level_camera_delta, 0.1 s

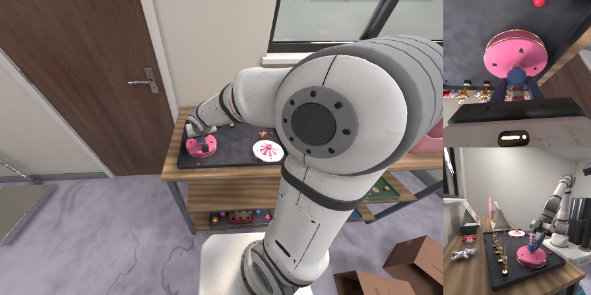R -97 438 515, -17 81 56, -95 0 -30, 41. Base. Camera 518, 0 71 71, 100 0 0

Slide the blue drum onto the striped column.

R500518499500500500492 B500500500
